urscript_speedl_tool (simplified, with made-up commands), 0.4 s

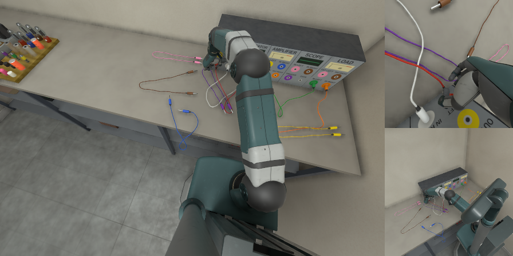R 139 653 696, 57 78 27, -82 57 10, 12, tips 18 28 107, 18 66 108, 7 44 74. Base. Camera 1558, 0 91 41, 100 0 0

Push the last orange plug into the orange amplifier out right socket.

speedl(in_tool([0.043, 0.000, -0.051, -0.01, -0.03, -0.04]), a=5)
rq_move(222)
set_thumb([0.000, 0.000, 0.000])
set_index([0.000, 0.000, 0.000])
set_middle([0.000, 0.000, 0.000])
set_base([0.000, 0.000, 0.000])
